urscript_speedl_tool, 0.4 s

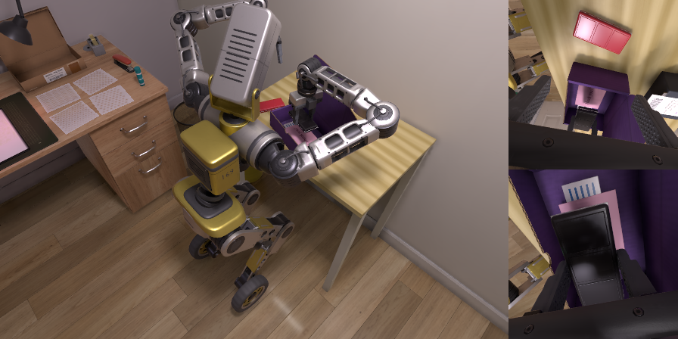R 171 827 917, 0 100 0, 90 0 44, 55. L 44 736 1133, 16 93 -34, 89 1 45, 99. Base. Camera 940, -1 77 63, 100 1 0

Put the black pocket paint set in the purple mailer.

speedl(in_tool([0.003, 0.002, 0.017, 0.01, 0.01, -0.01]), a=5) # right
rq_move(145) # right
speedl(in_tool([0.000, 0.000, 0.000, 0.00, 0.00, 0.00]), a=5) # left
rq_move(26) # left
set_base([0.000, 0.000, 0.000])
